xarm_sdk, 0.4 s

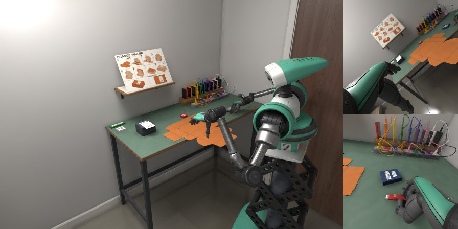R 512 -502 860, 29 37 -88, 79 -61 0, 2, tips 18 35 106, 18 59 107, 7 45 65, -10 42 58, -22 41 53. L 370 341 1129, 24 -13 -96, -84 46 -27, 96, tips 15 12 123, 21 -106 124, 4 -106 125, -13 -107 122, -28 -104 102. Base. Camera -178 1393 1763, 52 -74 -42, -83 -56 -4
right.set_servo_cartesian([512.1, -501.5, 860.0, -179.9, -28.1, 52.4])
right.set_gripper_position(20)
right.move_thumb(17.6, 34.8, 106.0)
right.move_index(18.2, 59.4, 107.3)
right.move_middle(6.6, 44.7, 65.0)
right.move_ring(-10.0, 42.1, 58.1)
right.move_little(-22.0, 40.6, 53.2)
left.set_servo_cartesian([369.9, 341.4, 1128.8, -164.3, -0.2, -118.7])
left.set_gripper_position(850)
left.move_thumb(15.1, 12.0, 123.1)
left.move_index(21.1, -105.7, 124.2)
left.move_middle(4.0, -106.2, 125.3)
left.move_ring(-12.5, -106.9, 121.5)
left.move_little(-28.1, -104.4, 102.2)
base.move(0.0, 0.0, 0.0)

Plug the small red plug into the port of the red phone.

right.set_servo_cartesian([519.0, -494.8, 855.8, -180.5, -28.6, 60.2])
right.set_gripper_position(4)
right.move_thumb(17.6, 37.0, 105.2)
right.move_index(18.3, 56.4, 105.9)
right.move_middle(6.6, 44.7, 65.1)
right.move_ring(-10.1, 42.1, 58.0)
right.move_little(-21.7, 40.6, 53.4)
left.set_servo_cartesian([369.7, 341.6, 1128.8, -164.3, -0.2, -118.7])
base.move(0.0, 0.1, 0.0)
